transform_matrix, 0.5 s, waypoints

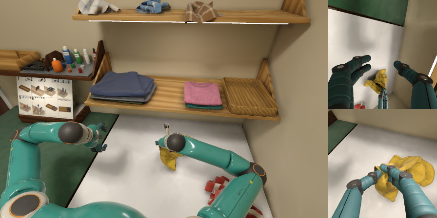R 531 -93 953, 64 29 -71, 41 -91 -1, 0, tips 0 -8 145, 12 2 147, -12 10 145. L 434 169 1042, 64 -1 -77, 77 0 64, 51, tips 0 35 146, 12 -33 146, -12 -33 147. Base. Camera -51 -179 1601, 79 11 -60, 14 -99 -1
right matrix: 0.648 0.408 0.643 0.531 0.284 -0.913 0.293 -0.093 0.707 -0.008 -0.708 0.953; gripper: 0.000; thumb: 0.000 -0.008 0.145; index: 0.012 0.002 0.147; middle: -0.012 0.010 0.145
left matrix: 0.004 0.772 0.635 0.434 1.000 0.000 -0.006 0.169 -0.005 0.635 -0.772 1.042; gripper: 0.051; thumb: 0.000 0.035 0.146; index: 0.012 -0.033 0.146; middle: -0.012 -0.033 0.147
base: 0.000 0.000 0.000

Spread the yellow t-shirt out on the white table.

right matrix: 0.613 0.490 0.620 0.486 0.334 -0.872 0.358 -0.083 0.716 -0.012 -0.698 1.004; thumb: 0.000 0.005 0.139; index: 0.012 -0.010 0.141; middle: -0.012 0.003 0.142
left index: 0.012 -0.034 0.146
